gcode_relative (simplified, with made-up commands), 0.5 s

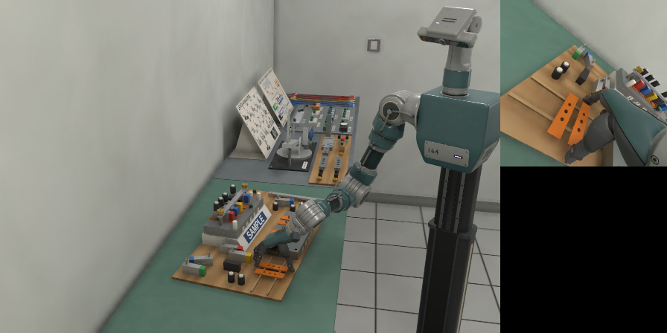R 457 -349 26, 0 -2 -100, 37 -93 2, 96, tips 15 -12 123, 24 104 125, 6 106 125, -10 41 66, -22 39 59. Base. Camera 1581 572 959, -69 -62 -38, -67 74 -1

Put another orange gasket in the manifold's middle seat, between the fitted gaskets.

G91 G1 X-0.2 Y-0.5 Z-1.0 A0.0 B0.0 C0.0 S91.5
M100 (thumb) 0.0 4.4 0.9
M100 (index) -0.1 -6.0 0.7
M100 (middle) 0.1 -5.5 0.0
